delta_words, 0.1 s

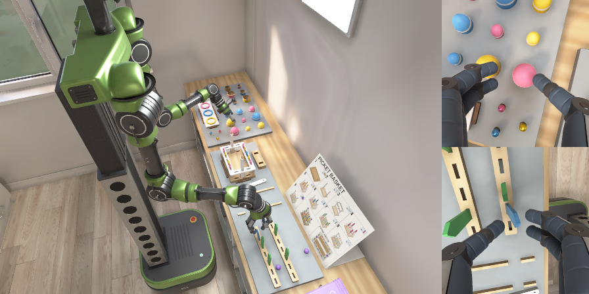R 87 1179 643, -8 99 -13, -96 -11 -24, 26, tips 0 -22 146, 12 21 147, -12 21 147. L -7 1166 1395, 39 88 29, 40 13 -91, 43, tips 0 31 145, 12 -30 146, -12 -29 146. Base. Camera 2070, -5 71 70, 100 7 0

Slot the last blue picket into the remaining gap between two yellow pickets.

R left 1 down 12 tipaway 0 open 1t500500500i500500500m500500500 L left 1 open 1t500500500i500500500m500500500 B500500500
